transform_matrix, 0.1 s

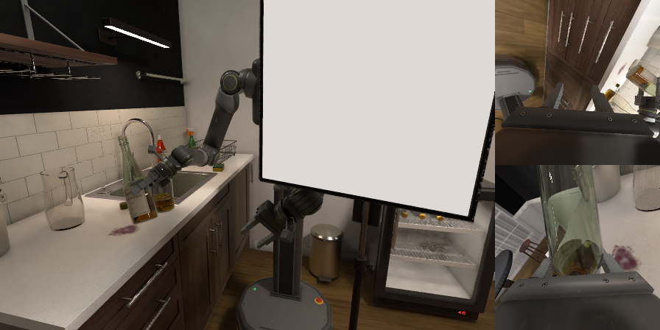R 539 -441 1067, 77 -45 -45, -63 -63 -46, 77. L 548 -38 971, -14 -71 -69, 20 -70 68, 55. Camera 1213 131 1359, -94 -26 -24, -26 96 -1
right matrix: 0.080 -0.631 0.771 0.539 -0.638 -0.627 -0.447 -0.441 0.766 -0.457 -0.453 1.067; gripper: 0.077
left matrix: 0.971 0.197 -0.137 0.548 0.042 -0.703 -0.710 -0.038 -0.236 0.684 -0.691 0.971; gripper: 0.055

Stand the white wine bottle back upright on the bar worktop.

right matrix: 0.122 -0.693 0.711 0.571 -0.544 -0.646 -0.536 -0.474 0.830 -0.322 -0.456 1.061; gripper: 0.067
left matrix: 0.971 0.196 -0.137 0.548 0.042 -0.702 -0.711 -0.037 -0.236 0.685 -0.690 0.971
